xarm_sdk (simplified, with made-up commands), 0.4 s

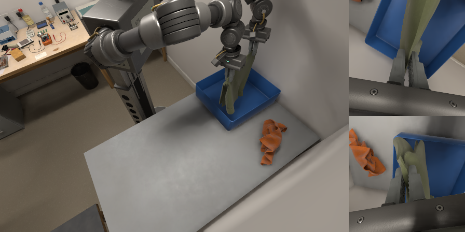R 562 -88 393, 12 -7 -99, -94 32 -14, 8. L 634 113 394, 12 -6 -99, -94 33 -13, 8. Camera 579 -685 996, -26 47 -85, 93 35 -9
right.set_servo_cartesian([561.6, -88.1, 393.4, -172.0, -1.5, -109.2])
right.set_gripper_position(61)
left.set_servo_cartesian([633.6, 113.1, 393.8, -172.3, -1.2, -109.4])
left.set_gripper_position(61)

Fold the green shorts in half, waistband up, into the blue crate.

right.set_servo_cartesian([571.4, -62.8, 393.2, -168.5, -1.1, -117.5])
right.set_gripper_position(59)
left.set_servo_cartesian([669.6, 127.6, 393.1, -168.9, -0.9, -117.2])
left.set_gripper_position(51)
